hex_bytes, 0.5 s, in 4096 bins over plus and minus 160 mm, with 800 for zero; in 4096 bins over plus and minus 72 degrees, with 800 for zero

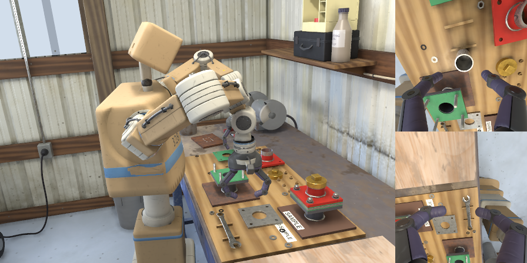R 105 501 877, 0 100 0, -100 0 -2, 47, tips 0 -33 130, 0 31 131. L 143 577 1490, -1 100 0, 100 1 3, 71, tips 0 46 146, 0 -42 147. Base. Camera 740, -2 32 95, 100 7 0

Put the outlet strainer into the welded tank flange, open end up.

800800800800800800A0580080080080080080081086191B80080080076A8007A08018007DE801800800800
